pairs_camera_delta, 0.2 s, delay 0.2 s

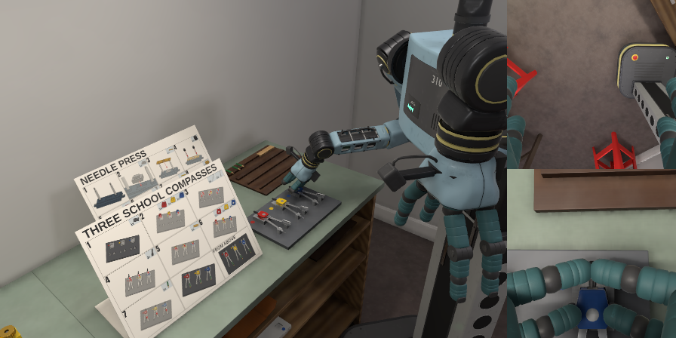R 134 60 1423, -33 60 72, 65 -41 64, 0, tips 19 -7 109, 19 6 108, -19 16 107, -19 -15 107. L 227 95 503, 5 86 51, -17 -49 85, 112, tips 19 66 131, 19 -66 131, -19 -66 131, -19 66 131. Base. Camera 814, -5 -86 -51

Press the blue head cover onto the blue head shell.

R: position x=+1 y=-3 z=-2 rotation rx=+0.4 ry=+0.0 rz=+0.2 grip=+3 thumb thumb_x=+0 thumb_y=-5 thumb_z=+1 index index_x=+0 index_y=+5 index_z=+1 middle middle_x=+0 middle_y=-1 middle_z=+2 ring ring_x=+0 ring_y=+0 ring_z=+1 | L: position x=-2 y=-1 z=+1 rotation rx=-0.1 ry=+0.0 rz=-0.1 | base forward=+0 left=+0 turn_left=+0.0
